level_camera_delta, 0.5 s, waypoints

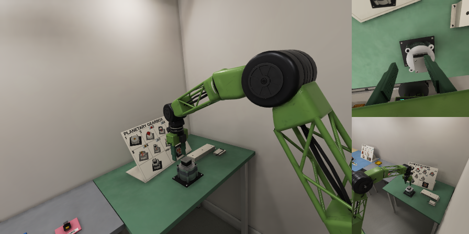R -31 418 773, -3 100 4, 68 -1 74, 60. Camera 548, -3 26 97, 99 11 0

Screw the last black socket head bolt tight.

R545452481519523517500
